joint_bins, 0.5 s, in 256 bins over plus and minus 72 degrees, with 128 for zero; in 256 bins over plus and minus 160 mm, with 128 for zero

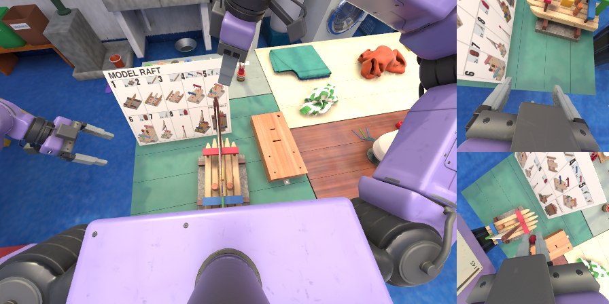R joints 123 32 94 101 -22 -111 35, 411 -26 384, 6 23 -97, 97 -25 0, 14. L joints 115 105 71 118 -26 -108 -39, 360 370 185, 1 -55 -83, -100 -1 0, 84. Torso joints 729. Base. Head -5 65. Camera 111 -5 622, 42 -4 -91, -9 -100 0

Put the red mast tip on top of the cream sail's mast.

129 126 135 133 134 128 122 1 128 128 128 128 128 128 128 229 127 128 128 128 128 128
